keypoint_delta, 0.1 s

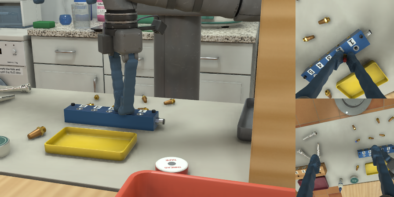R -197 48 952, 0 100 0, 95 0 -31, 124. L -52 256 770, 0 100 0, 44 0 -90, 9. Camera 300, 0 30 95, 100 1 0

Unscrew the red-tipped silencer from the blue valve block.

R500500500 L501500500504500492496500510
